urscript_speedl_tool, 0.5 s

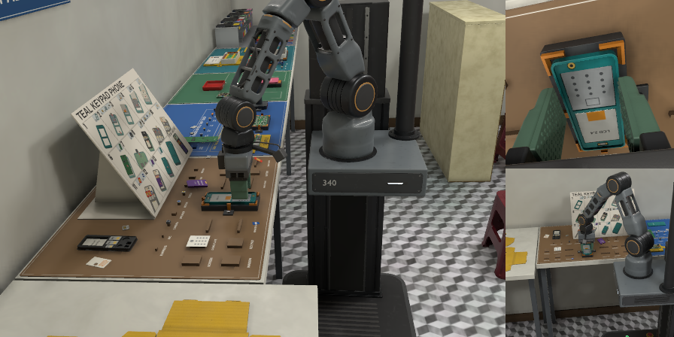R -61 536 1073, -1 100 0, -10 0 -99, 47. Base. Camera 580, -3 41 91, 100 6 0

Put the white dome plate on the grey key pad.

speedl(in_tool([-0.007, 0.016, -0.024, 0.00, 0.00, 0.00]), a=5)
rq_move(107)
set_base([0.000, 0.000, 0.000])
